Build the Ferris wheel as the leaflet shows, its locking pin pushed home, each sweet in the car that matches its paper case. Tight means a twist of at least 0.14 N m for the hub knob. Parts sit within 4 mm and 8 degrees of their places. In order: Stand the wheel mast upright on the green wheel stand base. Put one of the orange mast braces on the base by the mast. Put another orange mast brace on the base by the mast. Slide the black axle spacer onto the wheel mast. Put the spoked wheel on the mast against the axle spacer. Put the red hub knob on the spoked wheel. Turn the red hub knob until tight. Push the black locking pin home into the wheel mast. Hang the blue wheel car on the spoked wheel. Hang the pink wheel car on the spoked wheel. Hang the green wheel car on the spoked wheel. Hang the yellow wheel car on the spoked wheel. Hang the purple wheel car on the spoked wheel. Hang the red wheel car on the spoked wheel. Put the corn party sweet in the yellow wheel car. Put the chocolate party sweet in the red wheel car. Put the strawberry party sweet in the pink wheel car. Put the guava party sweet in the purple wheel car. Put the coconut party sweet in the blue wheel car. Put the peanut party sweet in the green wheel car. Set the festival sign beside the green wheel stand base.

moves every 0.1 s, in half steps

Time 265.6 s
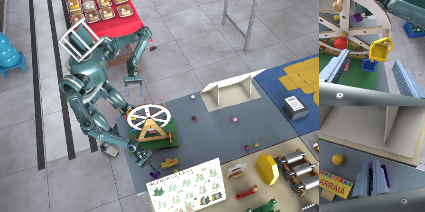C553 R460882416554571454434501425006e361834469 L431825516502561421400493493076e446795633

L504490510
hold
L500500500502500500500
hold
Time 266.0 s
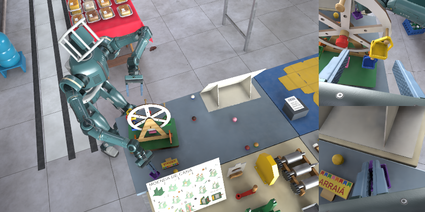C553 R460882415554571454434501425006e361833469 L431824517500563422400493494076e446795633

L500500500
hold
B499502496
B499507488
B498514479
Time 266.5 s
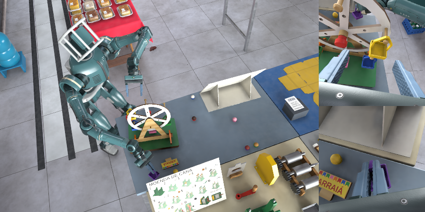C553 R458883415553571453433501426006e359834469 L431824517499563422400493495076e447795633

B498520471
B497525464
B497529456
B496533451
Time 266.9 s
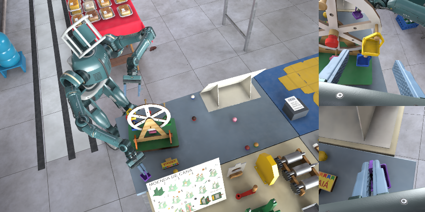C553 R443883413548571448426501433006e350834477 L426824517491563423400493505076e454795631

B496535448
B496537445
B497538442
B497537443
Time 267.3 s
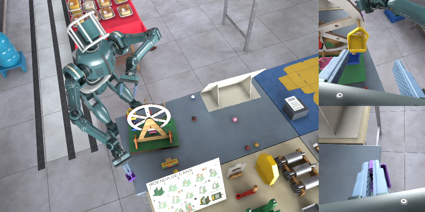C553 R419882413539571441416501445006e337834491 L418824519479563425402493521076e464795626

B496537444
B496535447
B496533451
B497529456
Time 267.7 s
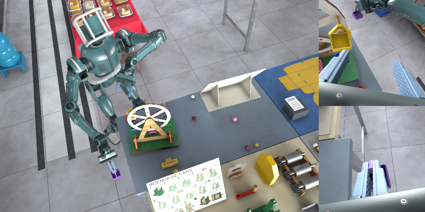C553 R395882417530571436409501459006e327834506 L411824521468563429407493536076e473795620

B497525463
B498520470
B498515478
B499508487
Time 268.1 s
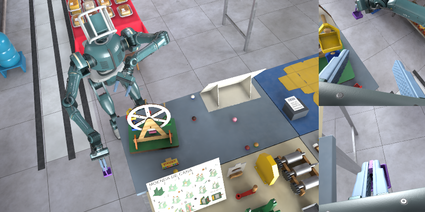C553 R382882420524571433406501467006e322834516 L407824523462563432411493544076e478795616

hold
hold
hold
hold
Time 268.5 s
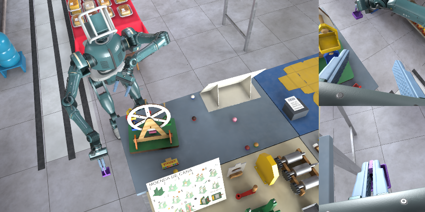C553 R380883421523571433405501468006e321834516 L407824523461563433411493545076e478795616

R502492512502498500500 L508490504504502500500
R507484526502496498500 L516480508510502498500
R513470544504494496500 L530464513518504498500
R517458562506490496500 L540452517524506495500
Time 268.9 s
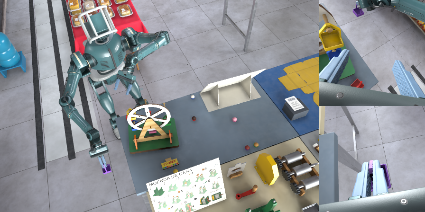C553 R382879426526572435406502466006e316832517 L410821524461568438411491546076e478794616

R524446580508488496500 L546446519528506495500
R528438593510486494500 L542448521526506495500
R528434599512484494500 L530462517520506496500
R528432601512484494500 L520474510514504498500
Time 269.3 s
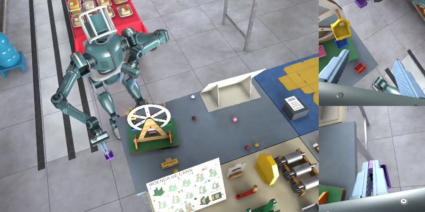C553 R387867444534574442410508457006e305827518 L419810529460578452413485547076e476790616

R530432603512484494500 L508488504
R532430603512484492500
R532428603512482492500
R534428601512482492500e490474504
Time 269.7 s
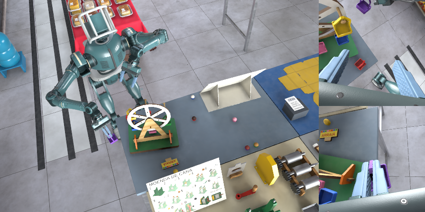C553 R393853466544576453416516448006e299822520 L420809529460580455414484548076e475790616

R536428599512482492500e498468502
R540426599514480492500
R542424595514478492500
R546422595516478492500
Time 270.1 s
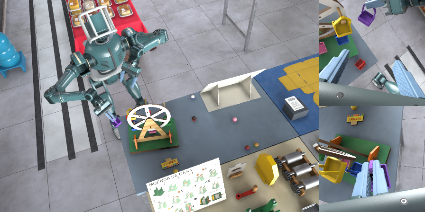C553 R400838486554577466426526438006e299817520 L420809529460580455414484548076e475790616

R546422593516478492500
R548420591516476490500
R548420587516476490500
R548422581516478490500
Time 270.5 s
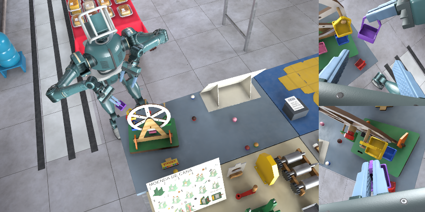C553 R409822505563576485438537431006e306811519 L420809529460580455414484548076e475790616

R544430573514480492500
R535444557510482494500
R525462539508488496500
R517474526506492496500
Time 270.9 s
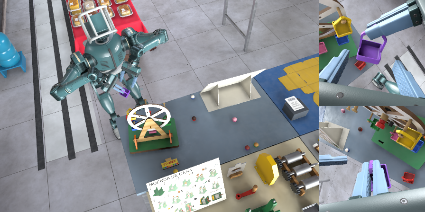C553 R417809518567574499449545427006e314807518 L420809529460580455414484548076e475790616

hold
R502496504
hold
hold
L496508494
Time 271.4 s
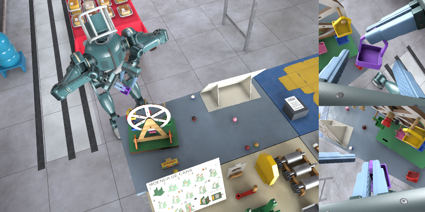C553 R418808520568573501451547426006e315807518 L420809529460580455414484548076e475790616

L492516488
L488524482
L488526482
L486528482
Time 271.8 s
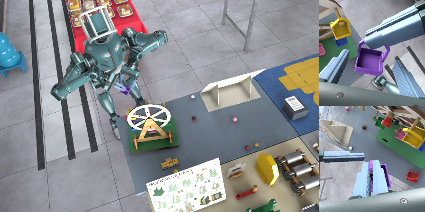C553 R418808520568573501451547426006e315807518 L417813526460580455414484548076e474791613

L488526484
L488522488
L490518490
hold
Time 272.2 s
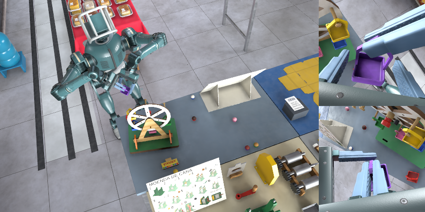C553 R418808520568573501451547426006e315807518 L415818523460580455414484548076e473793611

hold
hold
L500500500500500500496
L500500500
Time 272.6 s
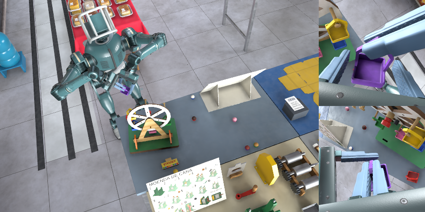C553 R418808520568573501451547426006e315807518 L415818523460580455414484548072e473793610

L500500500500500500496
L500500500500500500496
L500500500500500500496
L500500500500500500496
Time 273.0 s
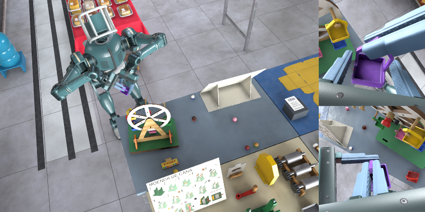C553 R418808520568573501451547426006e315807518 L415818523460580455414484548064e473793610

L500500500500500500496
L500500500500500500496
L500500500500500500496
L500500500500500500496
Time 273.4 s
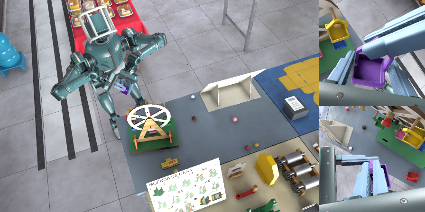C553 R418808520568573501451547426006e315807518 L415818523460580455414484548056e473793610

L500500500500500500496
L500500500500500500496
L500500500500500500496
L500500500500500500496
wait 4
R500500500500500500517
hold
hold
hold
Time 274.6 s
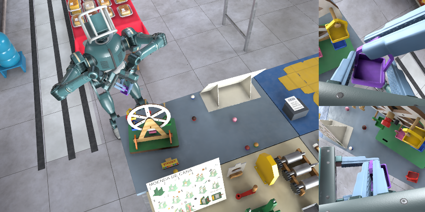C553 R418808520568573501451547426006e315807518 L415818523460580455414484547052e473793610

hold
hold
hold
hold
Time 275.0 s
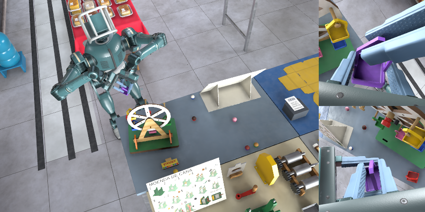C553 R418808520568573501451547426023e315807518 L415818523460580455414484547052e473793610

R496494500
R486486500
R476474499
R466464499
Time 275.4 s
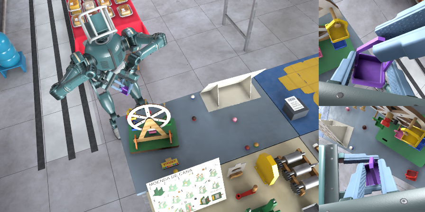C553 R414804520568573501451547426023e313806518 L415818523460580455414484548052e473793610

R466462499
R472470501
R482484500 L508502500498498500500
R492494500 L522508498494494500500
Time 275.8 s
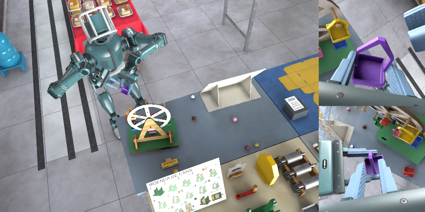C553 R409799520568573501451547426023e310804519 L416818523461580454413484547052e473793611

L544516495488486498500
L568524491482478498500
L592530488476472499500
L612536488472466497500
